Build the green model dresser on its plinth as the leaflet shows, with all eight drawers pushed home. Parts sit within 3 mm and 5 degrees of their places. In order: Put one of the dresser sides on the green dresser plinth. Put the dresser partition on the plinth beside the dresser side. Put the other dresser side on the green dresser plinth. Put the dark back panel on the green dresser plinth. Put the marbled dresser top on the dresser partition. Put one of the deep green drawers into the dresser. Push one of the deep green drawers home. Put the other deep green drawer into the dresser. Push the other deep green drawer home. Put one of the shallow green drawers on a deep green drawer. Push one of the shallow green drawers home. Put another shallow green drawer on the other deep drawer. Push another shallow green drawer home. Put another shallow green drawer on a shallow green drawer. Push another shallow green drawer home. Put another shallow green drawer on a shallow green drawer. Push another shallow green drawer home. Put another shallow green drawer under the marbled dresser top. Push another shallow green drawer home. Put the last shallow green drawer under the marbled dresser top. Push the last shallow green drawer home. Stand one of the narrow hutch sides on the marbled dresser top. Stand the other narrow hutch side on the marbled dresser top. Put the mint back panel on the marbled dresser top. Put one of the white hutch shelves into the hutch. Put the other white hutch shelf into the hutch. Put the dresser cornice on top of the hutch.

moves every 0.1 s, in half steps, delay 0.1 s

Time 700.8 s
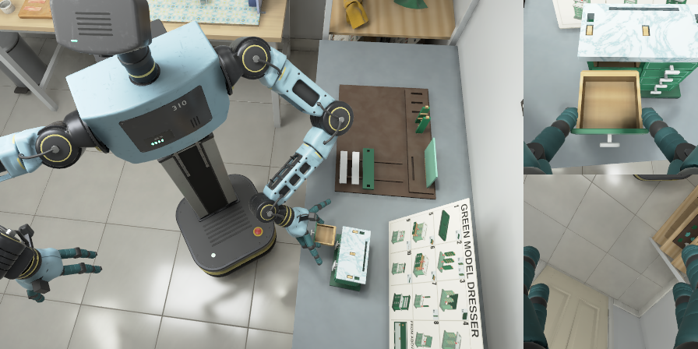C565 R377706289500600500589500546112t519434631i519566631m481566631r481434631e313665329 L525781330575564485480501402112t518592615i519408615m481464632r481534633e530721394

hold
hold
hold
hold
hold
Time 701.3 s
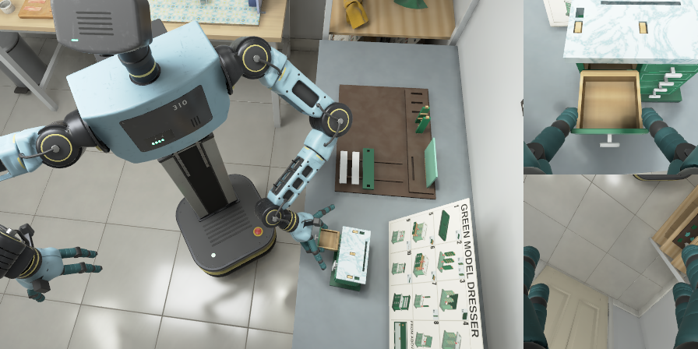C565 R377706289500600500589500546112t519434631i519566631m481566631r481434631e313665329 L528784329575564484479500402112t518592615i519408615m481464632r481534633e530721394

hold
hold
L503500503
hold
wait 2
L508498501
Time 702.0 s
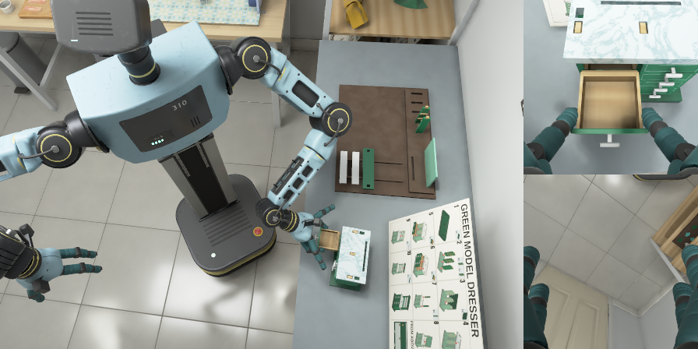C565 R377706289500600500589500546112t519434631i519566631m481566631r481434631e313665329 L528784329575565484479500402112t518592615i519408615m481464632r481534633e530721394

L516498500501502502500
L523498499
L524500498
L529500496
L530498495
